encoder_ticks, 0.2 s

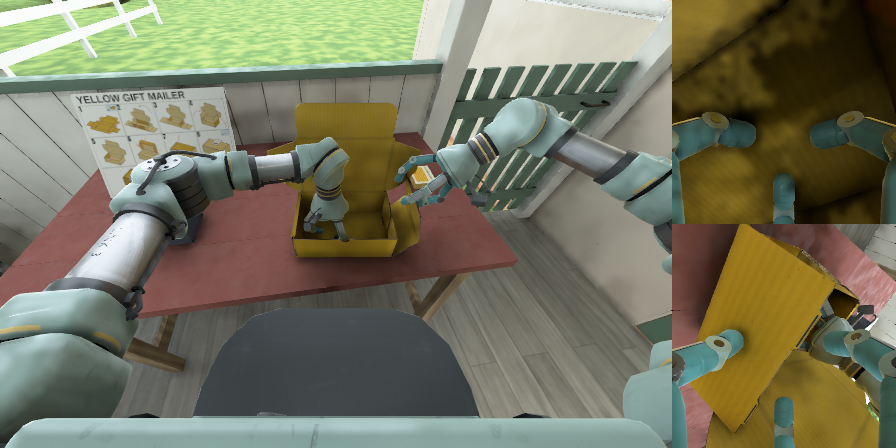R joints 86 54 -81 94 -78 80 101, 510 -171 152, 0 72 -70, 0 70 72, 72, tips 0 -45 147, 38 22 146, -38 22 146. L joints 83 14 -92 86 -128 102 131, 514 15 2, 1 -3 -100, 0 100 -3, 47, tips 0 30 132, 28 -16 133, -27 -16 133. Torso joints 258. Base. Head 0 49. Camera 98 2 512, 66 0 -75, 0 -100 0
3021,2662,1127,3116,1160,2954,3199,72,0,-45,147,38,22,146,-38,22,146,2995,2204,1004,3022,593,3209,3536,47,0,30,132,28,-16,133,-27,-16,133,258,0,0,2048,2048,2603

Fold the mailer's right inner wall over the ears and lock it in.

3030,2595,1133,3153,1135,2897,3322,70,0,-42,146,37,21,146,-38,21,146,2987,2204,1001,3021,588,3202,3541,54,0,32,134,33,-23,137,-28,-16,133,258,0,0,2048,2048,2602
